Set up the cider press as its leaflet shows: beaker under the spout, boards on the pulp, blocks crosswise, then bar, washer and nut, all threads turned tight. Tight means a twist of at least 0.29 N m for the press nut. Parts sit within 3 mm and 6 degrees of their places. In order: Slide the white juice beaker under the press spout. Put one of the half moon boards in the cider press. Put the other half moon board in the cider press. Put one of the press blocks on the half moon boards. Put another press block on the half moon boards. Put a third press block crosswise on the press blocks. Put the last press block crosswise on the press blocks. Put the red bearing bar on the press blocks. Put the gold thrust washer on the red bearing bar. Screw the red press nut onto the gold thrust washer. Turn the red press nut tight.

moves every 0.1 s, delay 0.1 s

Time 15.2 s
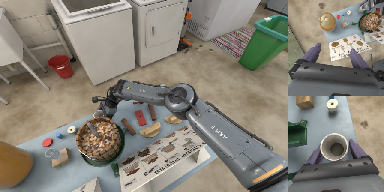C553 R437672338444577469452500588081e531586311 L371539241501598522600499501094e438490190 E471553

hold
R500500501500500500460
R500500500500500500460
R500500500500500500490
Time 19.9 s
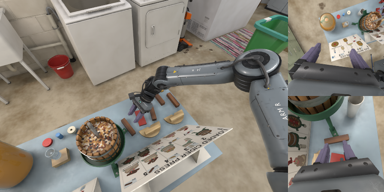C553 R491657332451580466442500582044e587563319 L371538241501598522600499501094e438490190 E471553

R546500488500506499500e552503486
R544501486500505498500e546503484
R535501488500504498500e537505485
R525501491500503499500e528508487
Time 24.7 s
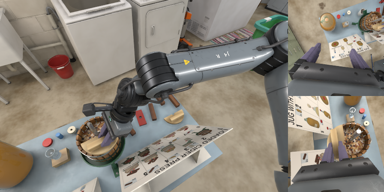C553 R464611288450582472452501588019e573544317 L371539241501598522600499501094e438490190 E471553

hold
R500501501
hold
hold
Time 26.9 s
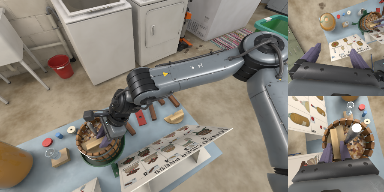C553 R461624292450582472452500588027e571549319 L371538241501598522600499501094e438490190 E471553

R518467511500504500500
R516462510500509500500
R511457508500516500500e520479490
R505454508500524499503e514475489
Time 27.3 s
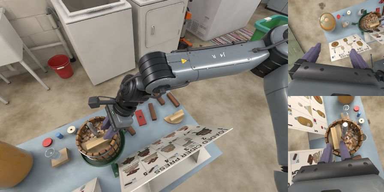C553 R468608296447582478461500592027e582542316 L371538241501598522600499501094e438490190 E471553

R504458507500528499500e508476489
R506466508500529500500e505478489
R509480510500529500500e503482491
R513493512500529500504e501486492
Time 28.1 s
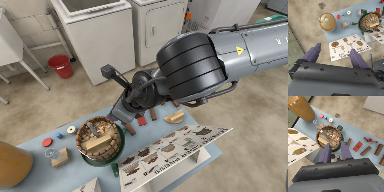C553 R479594306449582527547500588032e583529310 L371538241501598522600499501094e438490189 E471553

R525526516500529499500e484492498
R526530516501530500500e480486495
R527533516500529500500e475483491
R528535516500529499503e471484492
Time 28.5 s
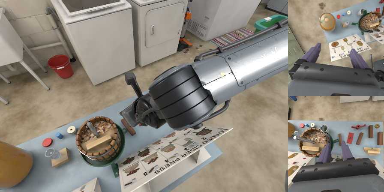C553 R490606313466582547581500558035e575524308 L371538241501598522600499501094e438490189 E471553

R529535517500530499500e466487492
R529536516500530500500e466497497
R530535516500530500500e467503499
R531535515500529500500e468505499
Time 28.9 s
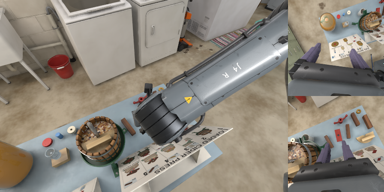C553 R503623321490582556599500517038e561522306 L371538241501598522600499501094e438490189 E471553

R531533515500529500500e474513504
R532532515500530500503e482521510
R533532515500530500500e489525512
R533531515500529500500e494525512
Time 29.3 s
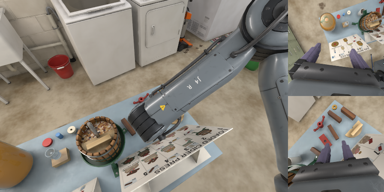C553 R517638328517582555596500471038e552531310 L371539241501598522600499501094e438490190 E471553

R534528516500529500500
R535526516500529499500
R536524516500528499500
R535522516500527500500
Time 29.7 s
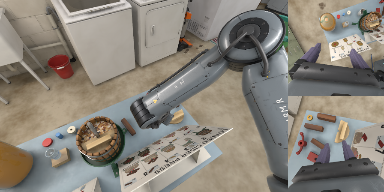C553 R533650335540582542573500432041e554542315 L371538241501598522600499501094e438490190 E471553

R529516513500522500500
R522511510500516500500
R512505505500509500500
hold
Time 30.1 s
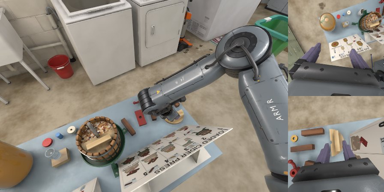C553 R544657341550582528549500413041e559547318 L371538241501598522600499501094e438490190 E471553

R499500500
hold
R500502500
R502510501
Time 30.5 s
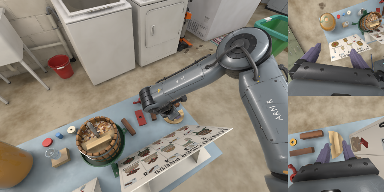C553 R545657341551582528548500412041e559548318 L371538241501598522600499501094e438490190 E471553

R504519503e496510502
R504523503
R503523502
R502520501
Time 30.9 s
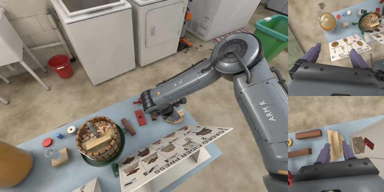C553 R546665342551582527548499412041e557553319 L371538241501598522600499501094e438490189 E471553

R501515501
R501508500
hold
hold
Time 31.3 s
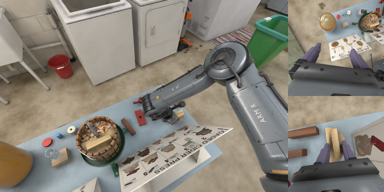C553 R547671342551582528548499413041e556556319 L371538241501598522600499501094e438490189 E471553

R500500500500500501460
hold
hold
hold
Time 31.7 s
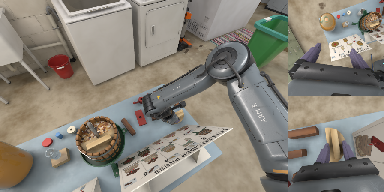C553 R547671342550582528548500412039e557556319 L371538241501598522600499501094e438490189 E471553

hold
hold
hold
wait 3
R499485501500499500500
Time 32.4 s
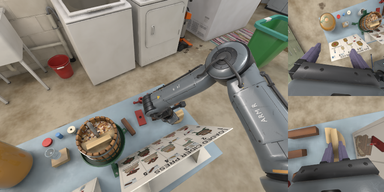C553 R547671342550582528548500413019e556556319 L371538241501598522600499501094e438490189 E471553

R496470501500496500500
R489462502500488500500e504469493
R480462501500479499500
R475465502500473499500
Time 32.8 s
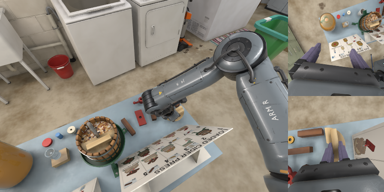C553 R543658342546582534560500420019e559544317 L371538241501598522600499501094e438490190 E471553

R473469502500471500500
R472471502500470500500
R470472501500470500500e510476490
R469473499500470500500e517483493
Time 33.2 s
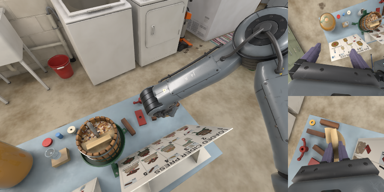C553 R530644343526582551589499455019e563533312 L371538241501598522600499501094e438490190 E471553

R469475497500470501500e525492496
R468476496500470501500e529500499
R467476495500471500500e529503501
R467478494500470500500e528507501
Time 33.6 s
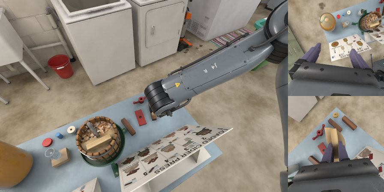C553 R516632341500582557600500500019e574531312 L371538241501598522600499501094e438490190 E471553

R466479493500470500500e528508501
R466479491500470500500e524508500
R465480490500470501500e520503498
R465481489500470501500e515500497
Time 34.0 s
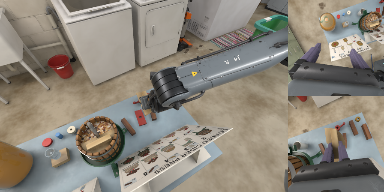C553 R501623338475582551590499544019e585533312 L371538241501598522600499501094e438490190 E471553

R465481488500470500500e511500498
R465483486500470500500e506503500
R465484486500470501500e502501500
R466487485500469501500
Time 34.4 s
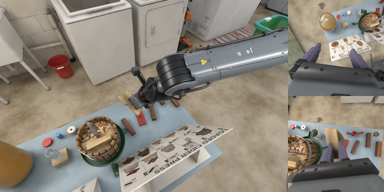C553 R485615332455582535560500580019e587534311 L371538241501598522600499501094e438490190 E471553

R467489484500470500500
R467491482499470500500
R467493481500470500500
R468497481500470500500
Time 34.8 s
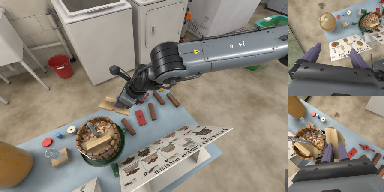C553 R470610324444582510517500598019e581534313 L371538241501598522600499501094e438490190 E471553

R469499480500470500500e471499502
R470502479500470500500e467499501
R472505479500472500500e465501501
R477505482499477501500
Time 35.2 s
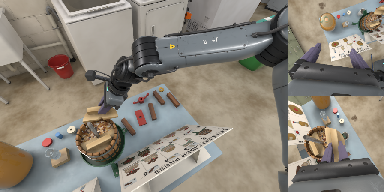C553 R456610315446582484471500596019e566534313 L371538241501598522600499501094e438490189 E471553

R483505487500483501500
R492503493500491500500
hold
hold
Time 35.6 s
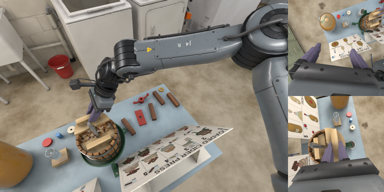C553 R450612310450582472451500587019e559535313 L371538241501598522600499501094e438490190 E471553

R500500500
hold
R501502498
R505505493500501500500
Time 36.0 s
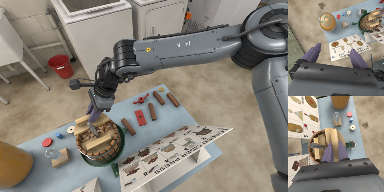C553 R450612310450582472452500588019e560535313 L371538241501598522600499501094e438490190 E471553

R506510491
R504514493
R502517496
R501518499
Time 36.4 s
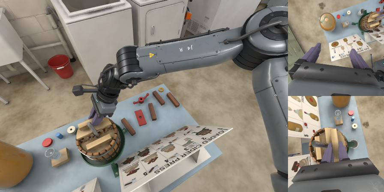C553 R452617307450582473452500588019e561538315 L371538241501598522600499501094e438490190 E471553

R500517500
R500513500
R500508500501500500510
R500504500501500500508
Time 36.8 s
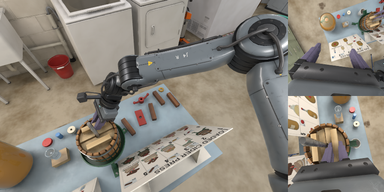C553 R452624307450582473452500588019e560541316 L371538241501598522600499501094e438490190 E471553

R500501500500500500500
hold
hold
hold
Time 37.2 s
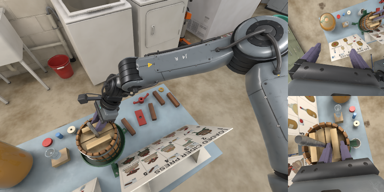C553 R452625307450582473452500588027e560541316 L371538241501598522600499501094e438490190 E471553

hold
hold
R506489503
R514478507
R521473511500503500500
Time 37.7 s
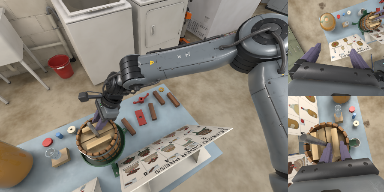C553 R455620308450582473452499588027e564538315 L371538241501598522600499501094e438490190 E471553

R525474511499506500504e532487495
R531484512499514501500e540492495
R536498513500521502508
R535514512500525502500
